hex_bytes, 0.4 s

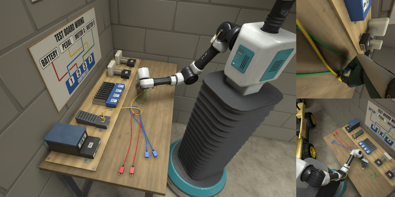R 32 763 988, 58 69 43, -77 30 56, 0, tips 12 34 125, 17 49 125, 6 44 66, -10 41 58, -22 41 52. Base. Camera 782, 4 68 73, 100 -6 0

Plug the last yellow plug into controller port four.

800800800800800800C4280478D8037F78A77E68008018358018038258027ED831800800800
